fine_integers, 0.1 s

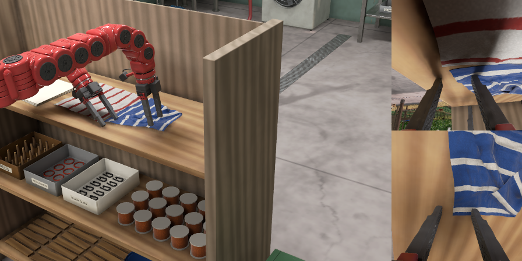R 719 -23 1026, 13 -7 -99, 77 64 5, 50. L 588 92 995, 34 -61 -72, 87 49 0, 50. Camera 232 -1536 1838, 34 81 -48, 92 -40 -2
71924,-2294,102627,12787,27060,-144,5000,58752,9158,99542,12245,20959,-4970,4987

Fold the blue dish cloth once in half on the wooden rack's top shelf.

71933,-2138,101076,12204,26886,-1085,5000,58729,9131,99408,12243,21005,-5026,5000
